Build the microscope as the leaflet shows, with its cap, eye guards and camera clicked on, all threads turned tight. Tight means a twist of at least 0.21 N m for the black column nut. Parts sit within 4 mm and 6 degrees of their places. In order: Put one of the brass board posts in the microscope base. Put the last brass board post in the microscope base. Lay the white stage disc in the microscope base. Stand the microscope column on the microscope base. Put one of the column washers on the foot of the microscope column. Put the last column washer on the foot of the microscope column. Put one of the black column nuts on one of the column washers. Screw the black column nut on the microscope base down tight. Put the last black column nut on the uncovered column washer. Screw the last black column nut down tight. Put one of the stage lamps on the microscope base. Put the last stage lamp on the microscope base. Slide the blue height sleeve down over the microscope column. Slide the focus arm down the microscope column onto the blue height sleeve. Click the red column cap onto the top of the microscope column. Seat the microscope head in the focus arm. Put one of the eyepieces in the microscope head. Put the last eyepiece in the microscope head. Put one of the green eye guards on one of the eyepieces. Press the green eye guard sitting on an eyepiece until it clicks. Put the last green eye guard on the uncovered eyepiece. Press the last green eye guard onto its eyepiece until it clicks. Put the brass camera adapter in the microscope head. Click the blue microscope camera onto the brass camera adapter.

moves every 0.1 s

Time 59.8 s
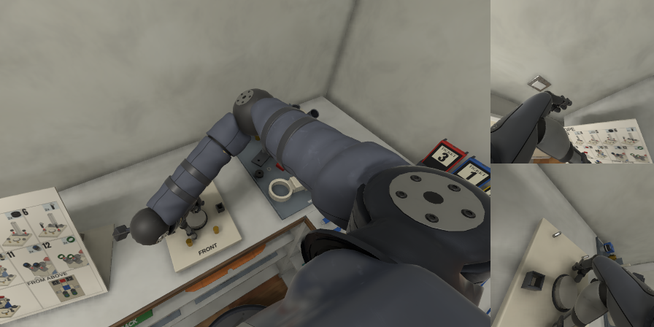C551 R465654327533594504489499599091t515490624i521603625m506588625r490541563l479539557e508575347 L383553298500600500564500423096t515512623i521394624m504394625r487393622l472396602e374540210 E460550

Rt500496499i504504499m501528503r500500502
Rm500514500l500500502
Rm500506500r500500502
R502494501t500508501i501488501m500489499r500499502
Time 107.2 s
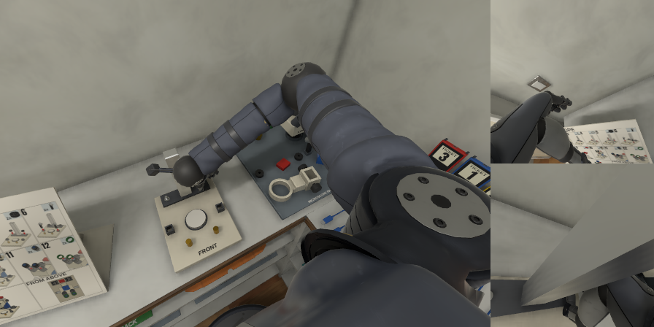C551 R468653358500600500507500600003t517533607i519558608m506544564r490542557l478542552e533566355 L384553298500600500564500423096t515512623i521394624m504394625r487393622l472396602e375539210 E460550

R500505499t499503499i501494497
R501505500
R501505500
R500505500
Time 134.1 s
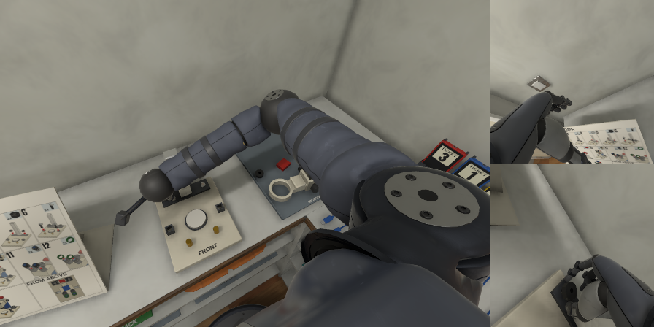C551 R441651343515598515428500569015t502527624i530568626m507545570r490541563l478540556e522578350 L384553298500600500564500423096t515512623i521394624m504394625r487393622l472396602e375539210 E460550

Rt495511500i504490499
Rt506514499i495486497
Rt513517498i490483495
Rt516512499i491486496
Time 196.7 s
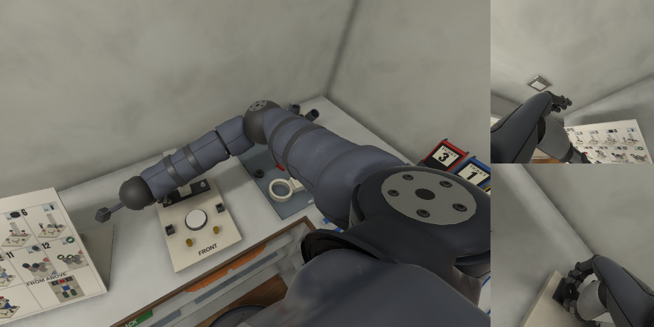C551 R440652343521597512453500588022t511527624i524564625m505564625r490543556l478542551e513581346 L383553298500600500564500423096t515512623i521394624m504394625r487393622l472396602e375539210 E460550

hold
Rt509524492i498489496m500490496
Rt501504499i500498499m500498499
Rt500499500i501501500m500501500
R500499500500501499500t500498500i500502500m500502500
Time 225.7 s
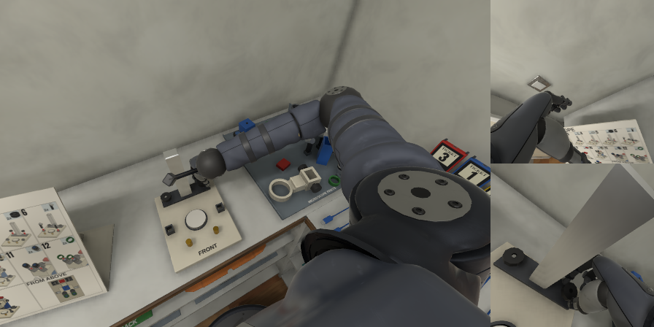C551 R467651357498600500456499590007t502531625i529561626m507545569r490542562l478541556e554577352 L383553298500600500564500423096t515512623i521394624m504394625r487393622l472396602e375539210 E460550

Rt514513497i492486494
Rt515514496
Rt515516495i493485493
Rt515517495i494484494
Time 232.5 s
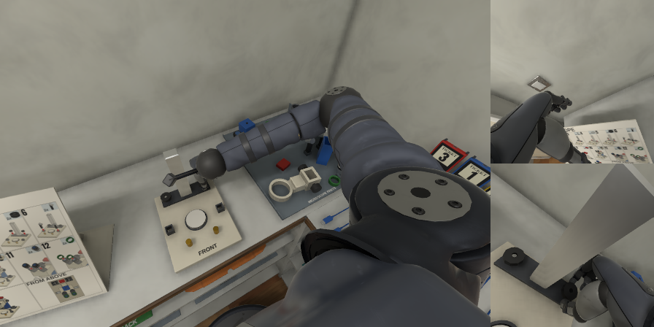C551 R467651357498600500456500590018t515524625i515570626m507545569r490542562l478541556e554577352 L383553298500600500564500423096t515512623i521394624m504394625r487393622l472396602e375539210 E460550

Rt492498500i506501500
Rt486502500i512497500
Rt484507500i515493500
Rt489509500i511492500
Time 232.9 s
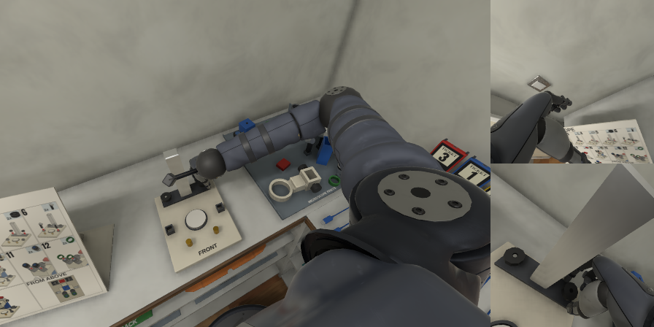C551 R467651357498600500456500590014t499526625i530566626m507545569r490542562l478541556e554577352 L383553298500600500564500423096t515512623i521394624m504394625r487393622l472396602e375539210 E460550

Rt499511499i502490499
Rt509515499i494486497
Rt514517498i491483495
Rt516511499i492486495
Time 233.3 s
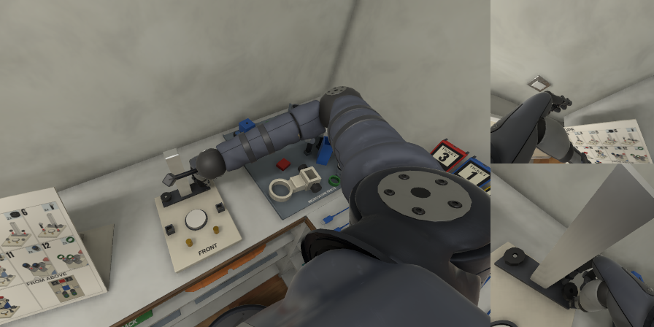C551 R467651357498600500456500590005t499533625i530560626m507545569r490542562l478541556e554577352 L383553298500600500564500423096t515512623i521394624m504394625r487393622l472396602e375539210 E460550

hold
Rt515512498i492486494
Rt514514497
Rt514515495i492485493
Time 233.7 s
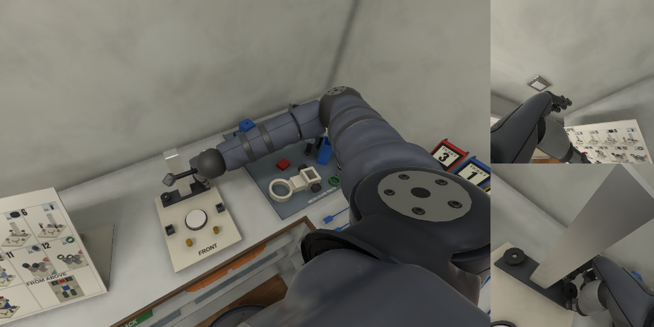C551 R467651357498600500456500590010t505529626i526563626m507545569r490542562l478541556e554577352 L383553298500600500564500423096t515512623i521394624m504394625r487393622l472396602e375539210 E460550

Rt514517494i493484493
Rt514518494i494483494
Ri496482494
Rt509520494
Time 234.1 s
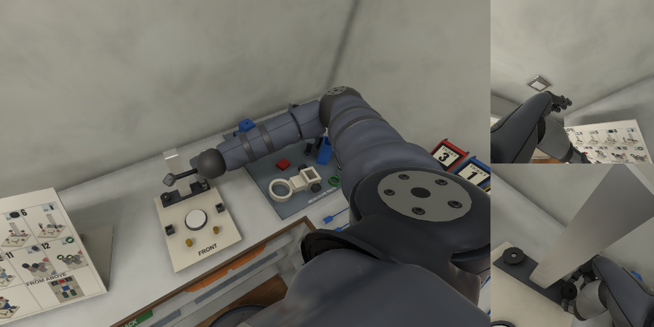C551 R467651357498600500456499590014t515526625i517566626m507545569r490542562l478541556e554577352 L383553298500600500564500423096t515512623i521394624m504394625r487393622l472396602e374539209 E460550

Rt501500499i496501499
Rt499497499i498504499
Rt499496500i499504500
Rt495497500i504502500
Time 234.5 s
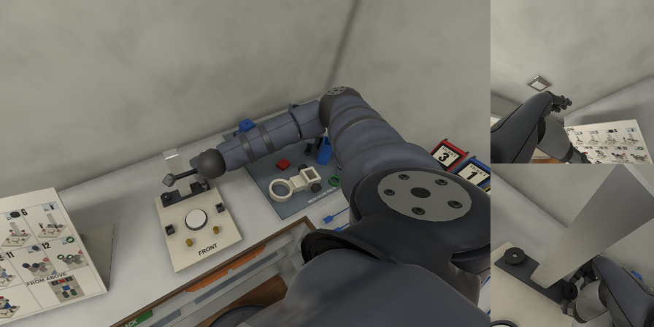C551 R467651357498600500456500590020t514523625i515571626m507545569r490542562l478541556e554577352 L383553298500600500564500423096t515512623i521394624m504394625r487393622l472396602e375539210 E460550

Rt489501500i510498500
Rt485506500i515494500
Rt486508500i513492500
Rt494509500i506491500
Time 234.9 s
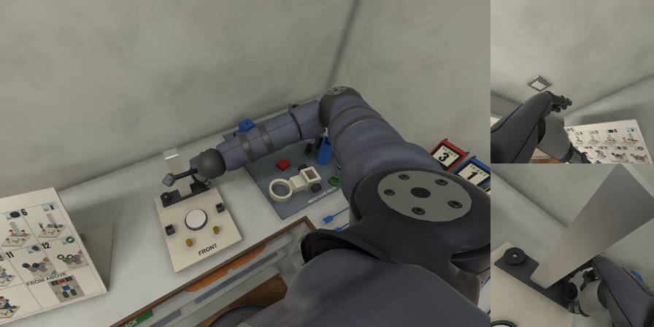C551 R467651357498600500456500590011t497528625i532564626m507545569r490542562l478541556e554577352 L383553298500600500564500423096t515512623i521394624m504394625r487393622l472396602e375539210 E460550

Rt505513499i497488498
Rt513517498i492484495
Rt516511499i492486495
R500500500
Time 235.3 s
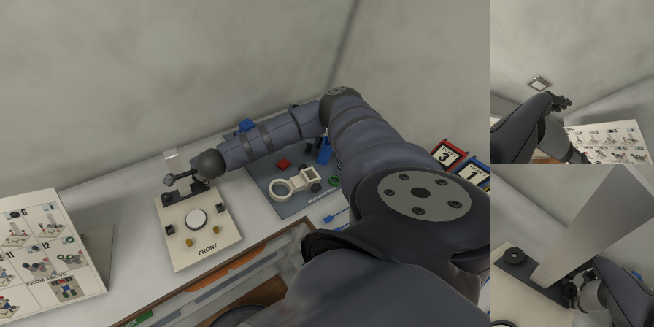C551 R467651357498600500456500590005t501533625i530560626m507545569r490542562l478541556e554577352 L383553298500600500564500423096t515512623i521394624m504394625r487393622l472396602e375539210 E460550

Rt515511498i492487495
Ri492486494
Rt515514496i492486494
Rt515515495i492485493
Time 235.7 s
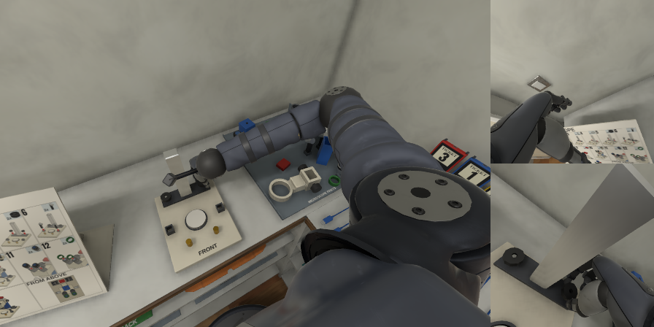C551 R467651357498600500456499590010t505529625i525563626m507545569r490542562l478541556e555577352 L383553298500600500564500423096t515512623i521394624m504394625r487393622l472396602e375539210 E460550

Rt515517494
Rt513518494i494483494
Rt511519494
Rt503500500i496500500
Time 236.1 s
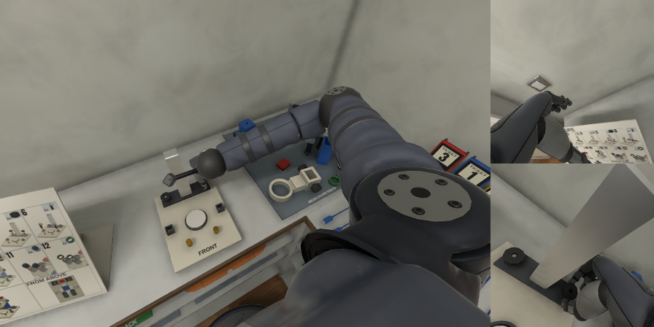C551 R467651357498600500456499590015t515526625i515567626m507545569r490542562l478541556e554577352 L383553298500600500564500423096t515512623i521394624m504394625r487393622l472396602e375539209 E460550

Rt500498500i499502500
Rt500496500i500504500
Rt497497499i502502499
Rt492499499i508500499
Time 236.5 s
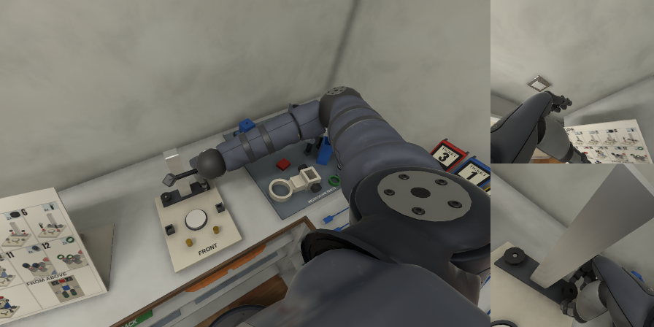C551 R467651357498600500456500590020t514523625i515570626m507545569r490542562l478541556e554577352 L383553298500600500564500423096t515512623i521394624m504394625r487393622l472396602e375539210 E460550

Rt486504500i514496500
Rt485507500i515493500
Rt490509500i509492500
Rt501512500i500489499
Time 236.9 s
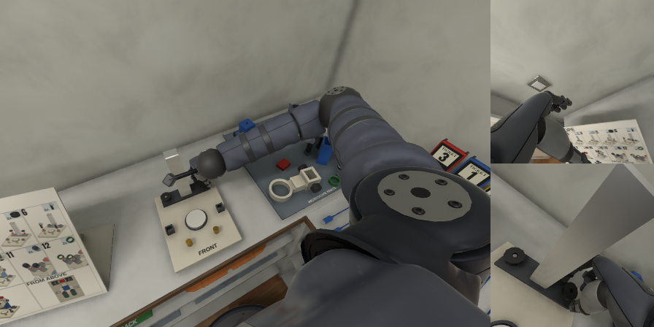C551 R467651357498600500456500590009t497530625i532563626m507545569r490542562l478541556e554577352 L383553298500600500564500423096t515512623i521394624m504394625r487393622l472396602e375539210 E460550

Rt511516499i493485497
Rt514517497i491483494
Rt515511499i492487495
Rt515511499
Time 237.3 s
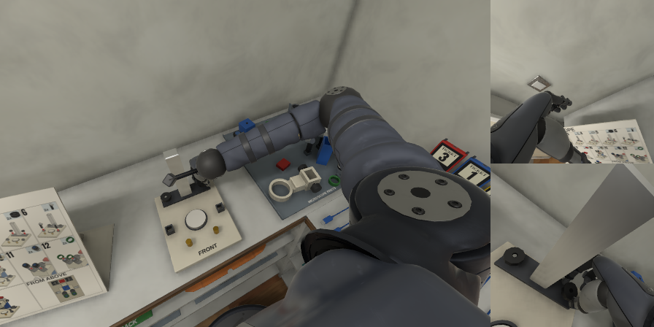C551 R467651357498600500456499590006t501532625i529561626m507545569r490542562l478541556e554577352 L383553298500600500564500423096t515512623i521394624m504394625r487393622l472396602e375539210 E460550

Rt516511498i492486495
Rt515514496i492486494
Rt514515495
Rt514517494i494484493
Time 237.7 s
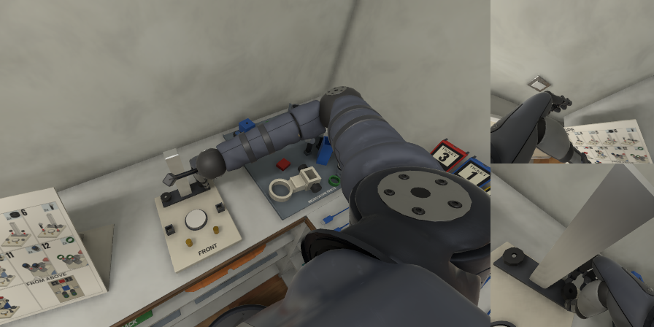C551 R467651357498600500456499590012t508528625i523564626m507545569r490542562l478541556e555577352 L383553298500600500564500423096t515512623i521394624m504394625r487393622l472396602e375539209 E460550

Ri495483494
Rt511519494i495482494
Rt509520494
Rt501499499i497501499
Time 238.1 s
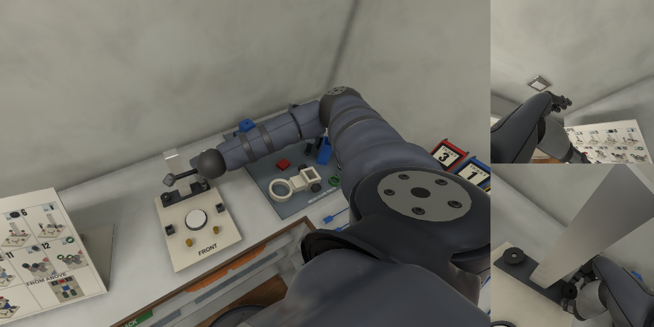C551 R467651357498600500456499590014t516527625i515566626m507545569r490542562l478541556e554577352 L383553298500600500564500423096t515512623i521394624m504394625r487393622l472396602e375539209 E460550

Rt500496500i500504500
Rt498496500i501504500
Rt494498500i506502500
Rt487502500i511498500
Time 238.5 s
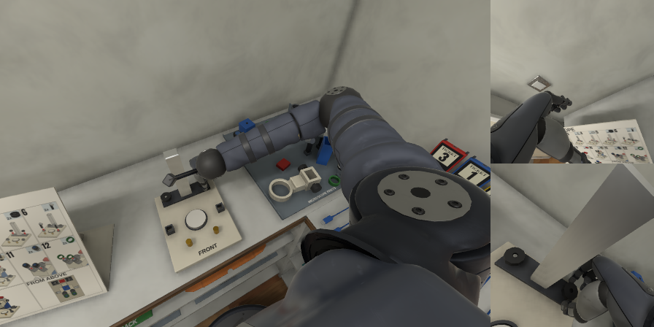C551 R467651357498600500456500590020t511523625i519570626m507545569r490542562l478541556e554577352 L383553298500600500564500423096t515512623i521394624m504394625r487393622l472396602e375539210 E460550

Rt484506500i514494500
Rt487508500i512492500
Rt497510499i504491499
Rt508514499i496487497
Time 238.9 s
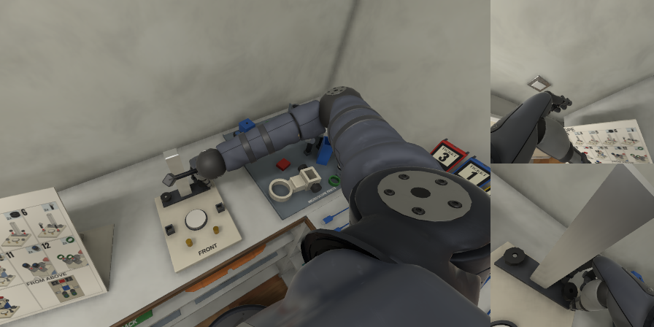C551 R467651357498600500456500590006t498532625i532561626m507545569r490542562l478541556e554577352 L383553298500600500564500423096t515512623i521394624m504394625r487393622l472396602e375539210 E460550

Rt513517498i491483495
Rt516511499i492486495
hold
Rt515511498i492486495
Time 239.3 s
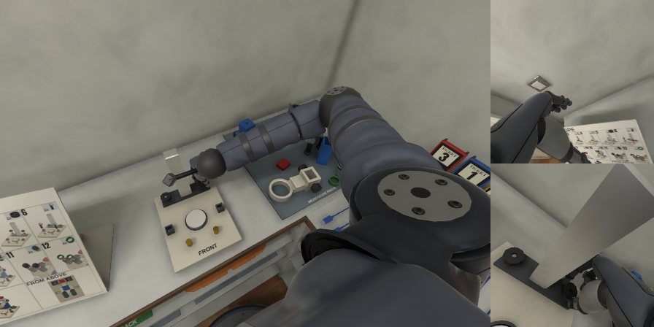C551 R467651357498600500456499590007t502531625i529561626m507545569r490542562l478541556e554577352 L383553298500600500564500423096t515512623i521394624m504394625r487393622l472396602e375539210 E460550

Rt515513497i492486494
Rt515514496i492485494
Rt515516495i493484493
Rt514518494
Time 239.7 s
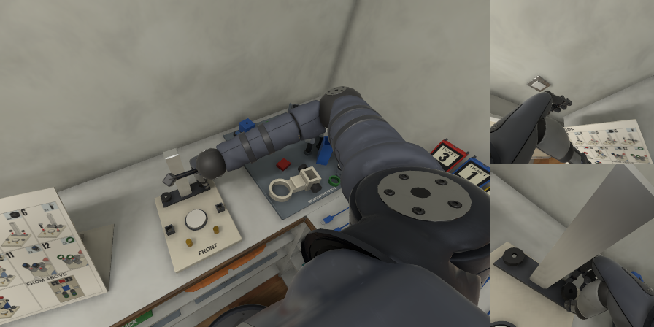C551 R467651357498600500456499590013t509527625i521566626m507545569r490542562l478541556e554577352 L383553298500600500564500423096t515512623i521394624m504394625r487393622l472396602e375539209 E460550

Rt513519494i496482494
hold
Rt503500499i496500499
Rt500497499i498502499
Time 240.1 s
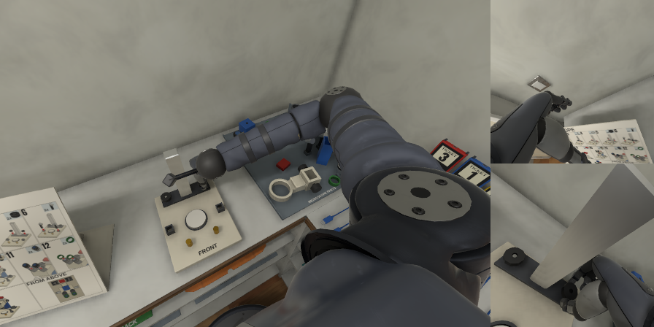C551 R467651357498600500456499590016t516525625i515568626m507545569r490542562l478541556e554577352 L383553298500600500564500423096t515512623i521394624m504394625r487393622l472396602e375539210 E460550

Rt499496499i499503499
Rt496497500i503502500
Rt490500500i509499500
Rt484505500i514495500
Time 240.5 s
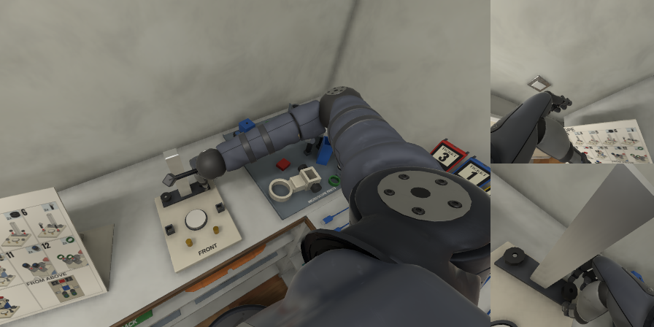C551 R467651357498600500456500590020t508523624i522570626m507545569r490542562l478541556e554577352 L383553298500600500564500423096t515512623i521394624m504394625r487393622l472396602e375539210 E460550

Rt485508500i514492500
Rt492509500i507492500
Rt503512500i498489499
Rt511516499i492484496
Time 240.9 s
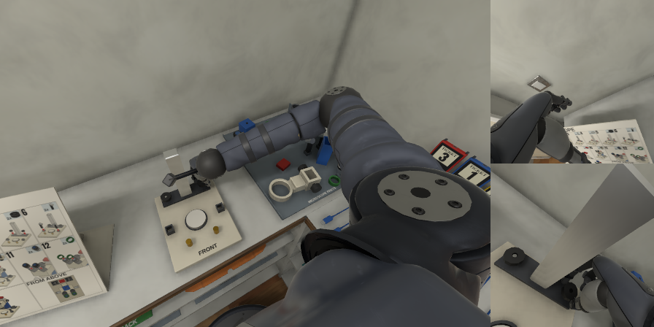C551 R467651357498600500456500590005t499533625i530560626m507545569r490542562l478541556e554577352 L383553298500600500564500423096t515512623i521394624m504394625r487393622l472396602e375539210 E460550

Rt513517497i491483494
Rt516511499i493487495
Ri493487495
Rt516512497i493486494
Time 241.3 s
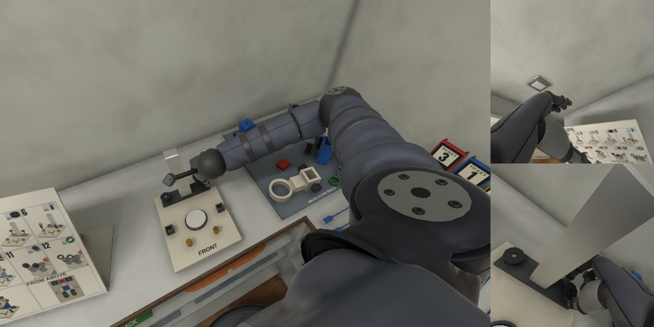C551 R467651357498600500456499590008t503531625i528562626m507545569r490542562l478541556e554577352 L383553298500600500564500423096t515512623i521394624m504394625r487393622l472396602e375539210 E460550

Ri492485494
Rt514515495i492485493
Rt514516494i493484493
Rt513518494i495483494
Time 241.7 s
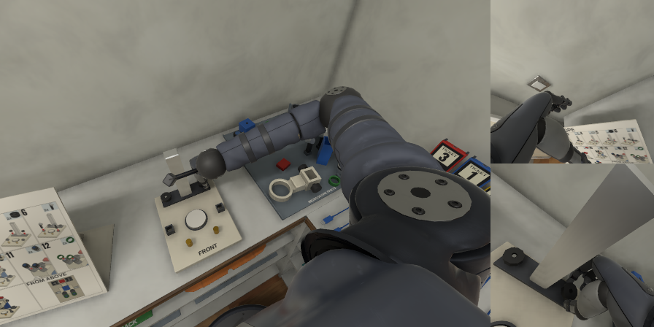C551 R467651357498600500456500590013t509527625i521565626m507545569r490542562l478541556e555577352 L383553298500600500564500423096t515512623i521394624m504394625r487393622l472396602e375539209 E460550

Rt511519494i497482494
hold
Rt500498500i498502500
Rt499495499i500505500
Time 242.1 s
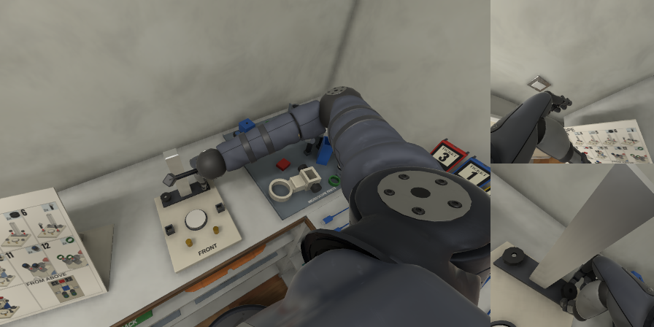C551 R467651357498600500456499590016t516525625i515568626m507545569r490542562l478541556e554577352 L383553298500600500564500423096t515512623i521394624m504394625r487393622l472396602e375539209 E460550

Rt497496499i501504500
R500500500t492498500i507501500
Rt487503500i513497500
Rt484507500i515493500
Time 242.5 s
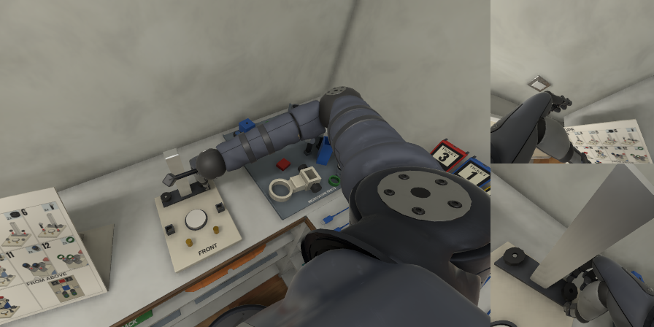C551 R467651357498600500456500590018t505524625i525569626m507545569r490542562l478541556e554577352 L383553298500600500564500423096t515512623i521394624m504394625r487393622l472396602e375539210 E460550

Rt489509500i510492500
Rt499511500i502490499
Rt509515499i494486496
Rt514517497i491483494
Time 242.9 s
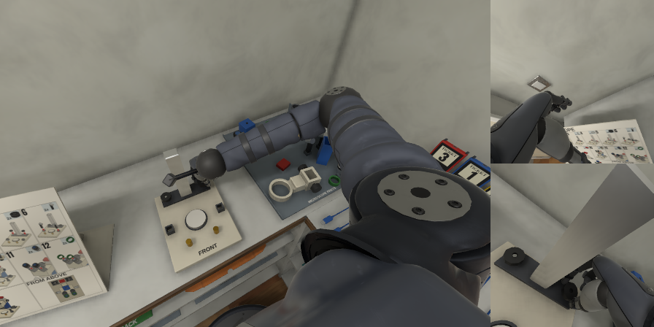C551 R467651357498600500456500590005t499533625i531560626m507545569r490542562l478541556e554577352 L383553298500600500564500423096t515512623i521394624m504394625r487393622l472396602e375539210 E460550

Rt516511499i492486495
hold
Rt515512498i492486495
Rt514514496i492486494
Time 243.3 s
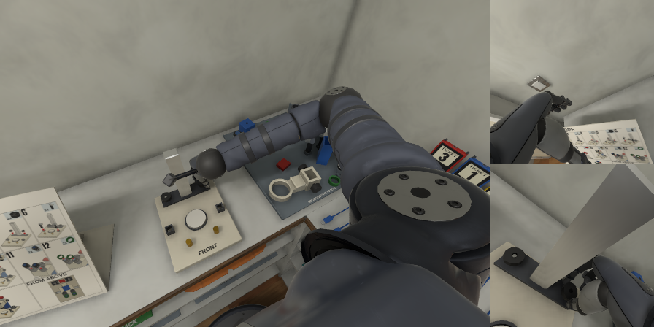C551 R467651357498600500456500590010t504529625i527562626m507545569r490542562l478541556e554577352 L383553298500600500564500423096t515512623i521394624m504394625r487393622l472396602e375539210 E460550

Rt514516495
Rt514517494i493484493
Rt513519494
Rt512519494i495482494
